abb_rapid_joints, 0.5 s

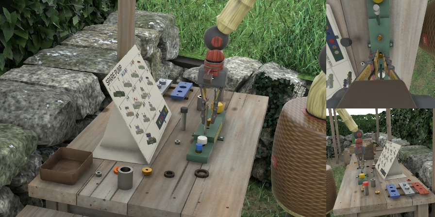R joints 7 -1 35 116 -1 29 103, 432 -48 87, 0 -1 -100, -94 33 -1, 14. Torso joints 229. Base. Camera 751 1636 804, -9 -92 -38, -100 8 5
MoveAbsJ [6.7,-0.5,35.2,115.7,-0.5,29.2,103.1], vmax, fine, tool0;
g_MoveTo 13.6;
Set_torso [228.9];
Set_base [0.0,0.0,0.0];

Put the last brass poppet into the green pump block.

MoveAbsJ [6.7,0.8,36.3,115.2,-0.6,27.1,103.1], vmax, fine, tool0;
g_MoveTo 0.1;
Set_base [-0.1,0.1,0.0];
